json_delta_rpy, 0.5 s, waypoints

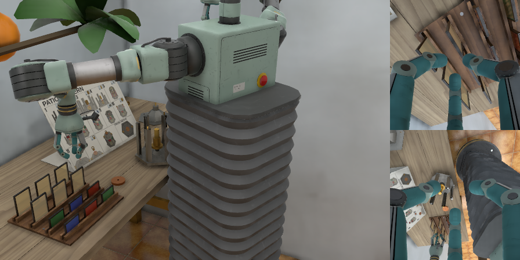R 342 -237 509, 0 0 -100, -95 32 0, 44, tips 0 -30 147, 26 15 147, -26 15 146. L 346 397 166, 0 0 -100, -92 -38 0, 25, tips 0 20 147, 18 -10 146, -18 -10 146. Base. Camera -863 939 854, 67 -61 -43, -67 -74 1

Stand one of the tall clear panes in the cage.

{"right": {"position": {"x": -0.2, "y": -0.2, "z": 0.1}, "thumb": {"thumb_x": 0.0, "thumb_y": -0.1, "thumb_z": -0.5}, "index": {"index_x": 0.0, "index_y": 0.1, "index_z": -0.1}, "middle": {"middle_x": -0.5, "middle_y": 0.2, "middle_z": -0.1}}, "left": {"position": {"x": 0.2, "y": -1.9, "z": -49.1}, "rotation": {"roll": -0.1, "pitch": -0.4, "yaw": 0.0}, "thumb": {"thumb_x": 0.0, "thumb_y": 0.1, "thumb_z": -0.7}, "index": {"index_x": 0.6, "index_y": 0.0, "index_z": 0.0}, "middle": {"middle_x": -0.3, "middle_y": -0.2, "middle_z": 0.1}}}
